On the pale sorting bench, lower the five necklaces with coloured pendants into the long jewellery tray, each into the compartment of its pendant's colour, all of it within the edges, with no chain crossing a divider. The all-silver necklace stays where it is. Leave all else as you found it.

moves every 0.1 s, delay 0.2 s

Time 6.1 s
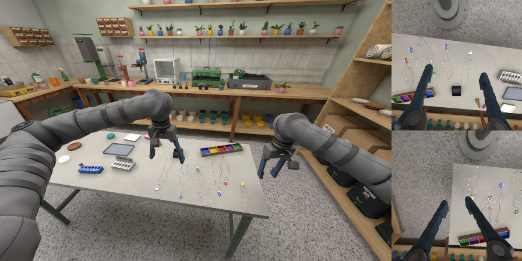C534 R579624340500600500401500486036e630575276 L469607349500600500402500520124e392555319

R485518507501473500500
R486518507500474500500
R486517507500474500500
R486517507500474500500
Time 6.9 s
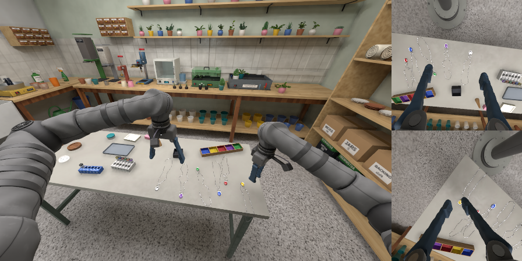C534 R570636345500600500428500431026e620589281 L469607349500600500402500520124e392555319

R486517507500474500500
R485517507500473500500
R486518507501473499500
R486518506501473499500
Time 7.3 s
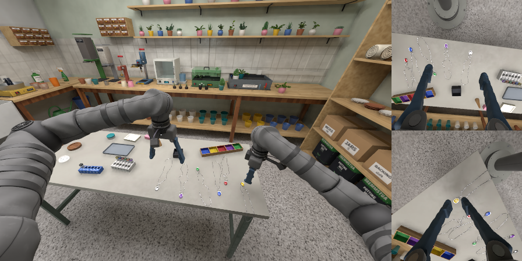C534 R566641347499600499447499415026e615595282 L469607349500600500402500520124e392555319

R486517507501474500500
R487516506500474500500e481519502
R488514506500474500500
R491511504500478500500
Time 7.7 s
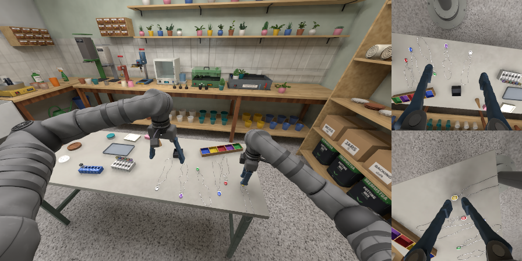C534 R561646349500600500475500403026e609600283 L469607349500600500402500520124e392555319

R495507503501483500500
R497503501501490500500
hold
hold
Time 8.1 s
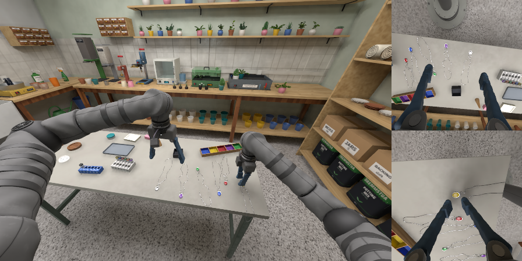C534 R558650351500600500499500400026e604605284 L469607349500600500402500520124e392555319

hold
hold
R509509501500501500500
R516516502500502500500
R517519501
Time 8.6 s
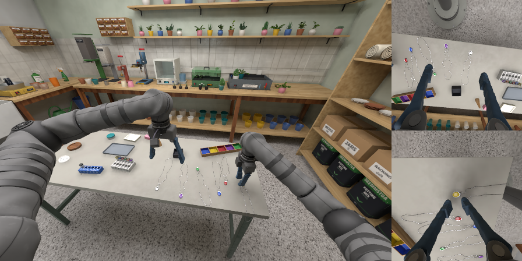C534 R559650351500600500501500400026e604605284 L469607349500600500402500520124e392555319

R511516501
R504512500500501500500
R501509500
R500508498
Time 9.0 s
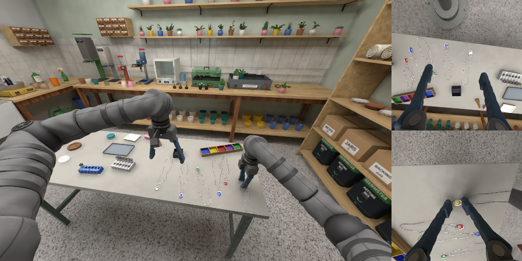C534 R563655351500600500499500400026e604608281 L469607349500600500402500520124e392555319

R500508497
R500507495
R500507494500500500475
hold
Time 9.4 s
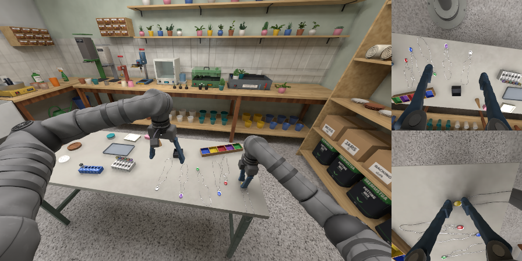C534 R563655351500600500498500400025e605608281 L469607349500600500402500520124e392555319

hold
hold
hold
hold
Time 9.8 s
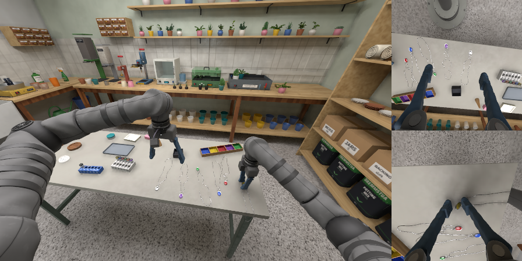C534 R563656350500600500499500400021e605609280 L469607349500600500402500520124e392555319

R500502499
hold
hold
hold
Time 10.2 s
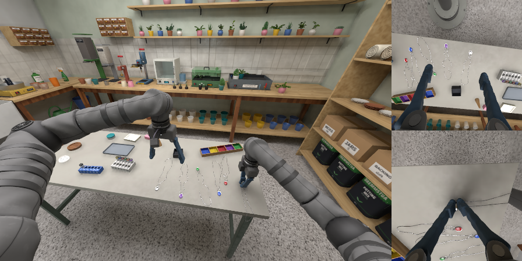C534 R563656350500600500499500400003e605609280 L469607349500600500402500520124e392555319

hold
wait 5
R500493499e500498501
R500481499500499500500
R500462500501496500500
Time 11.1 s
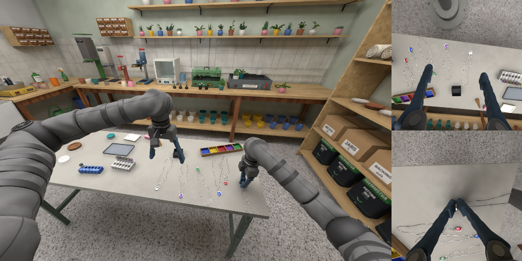C534 R563656350500600500498500400003e605609280 L469607349500600500402500520124e392555319

R500446500502491500500
R500435501503486500500
R500430500504482500500
R501430500504480500500
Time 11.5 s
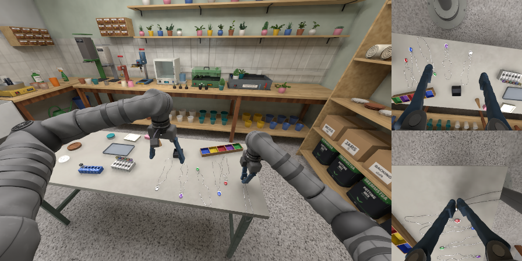C534 R563642350500600503506503400003e609601283 L469607349500600500402500520124e392555319

R501432500504478500500
R500438500504478499500e516450509
R500443500505478499500e514454506
R500449500505478499500e512458504
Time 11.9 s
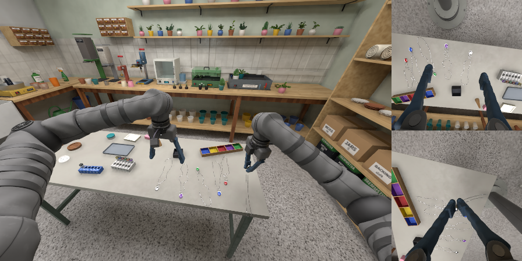C534 R563620350499600508529507405003e615586287 L469607349500600500402500520124e392555319

R500453500505478499500e511463502
R500458500505478498500
R500461501505478498500
R498465504505478498500e501479503
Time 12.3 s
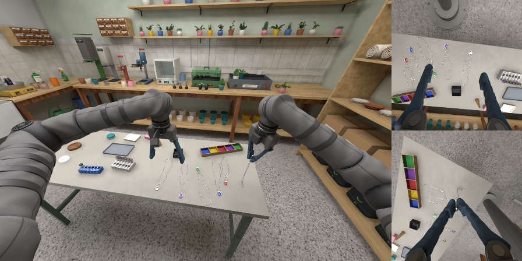C534 R563605350498599513551512415003e619573288 L469607349500600500402500520124e392555319

R495468509505478497500e498480505
R491473516506478497500e491485509
R488478523506478497500e486489513
R484486531506478496500e480496516
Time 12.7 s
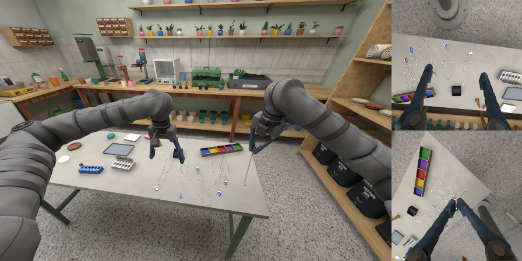C534 R562594352497598518571515431003e618567289 L469607349500600500402500520124e392555319

R482493537506479496500
R477497544507479495500
R475499550507479495500
R473500553507479495500
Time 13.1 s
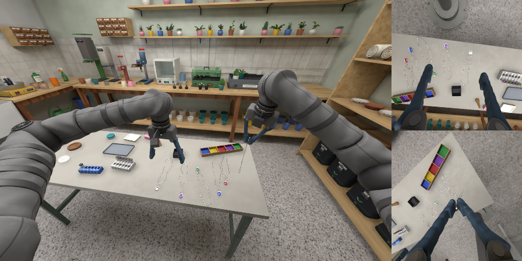C534 R556590363496597523586515450003e610566295 L469607349500600500402500520124e392555319

R472501555507479495500
R471501555508479494500
R471502556508479494500
R471501556508479493500
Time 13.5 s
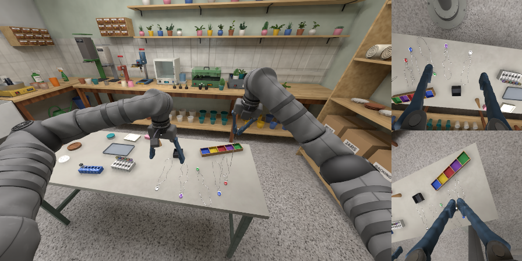C534 R548590380495596528595513473003e592570303 L469607349500600500402500520124e392555319

R472501555508479493500
R473500552509479493500
R476500547509480493500
R480500541509482493500
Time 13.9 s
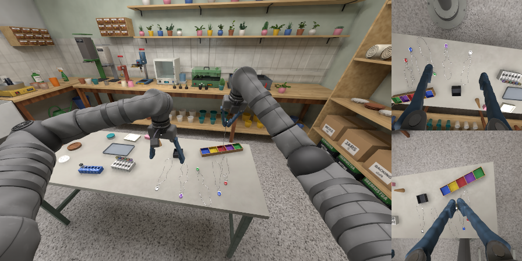C534 R540590395495595532599508494003e578569308 L469607349500600500402500520124e392555319

R483500534507484494500
R487500527506488495500
R491499521504492497500
R495500513
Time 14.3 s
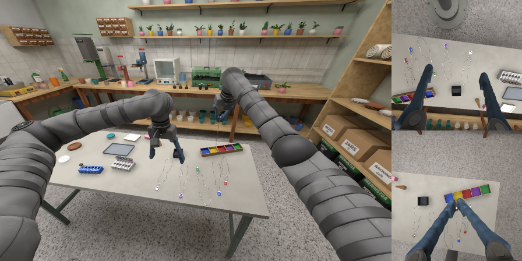C534 R533591408494593537599501514003e565561310 L469607349500600500402500520124e392555319

hold
R499500503
hold
hold
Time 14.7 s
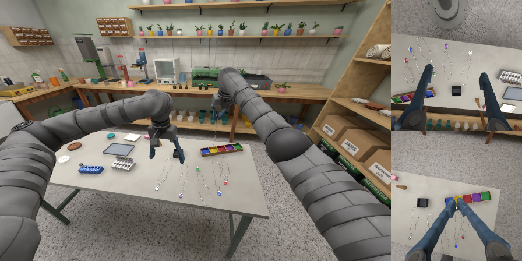C534 R531591412494592540598498519003e559556310 L469607349500600500402500520124e392555319

hold
hold
hold
hold
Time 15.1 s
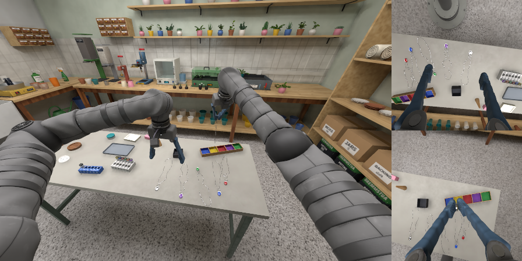C534 R531591412494592540598498519003e559556310 L469607349500600500402500520124e392555319

hold
hold
hold
hold
